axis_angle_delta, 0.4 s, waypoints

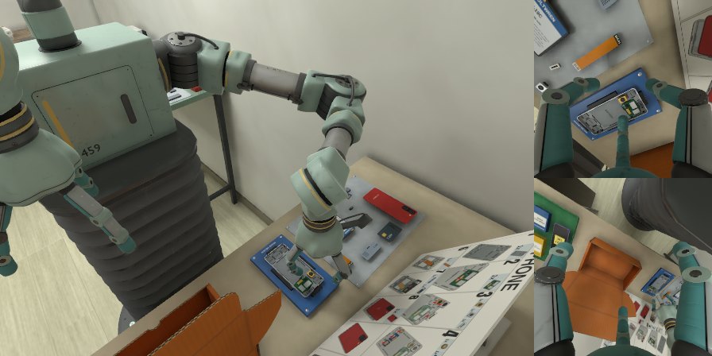R 312 -120 299, 0 0 -100, 0 100 0, 142, tips 0 -82 147, 71 41 147, -71 41 147. L 485 213 45, 5 7 -100, 100 0 5, 73, tips 0 44 146, 39 -23 146, -39 -22 146. Base. Camera 684 -86 608, -57 48 -66, 67 75 -4

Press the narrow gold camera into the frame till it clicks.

right position: 0.0 0.0 0.0
left position: 1.3 2.2 0.0; rotation: 0.89 -0.46 0.01 3.1; gripper: 7.3; thumb: 0.0 0.0 0.0; index: 0.0 0.0 0.0; middle: 0.0 0.0 0.0
base: 0.0 0.0 0.0
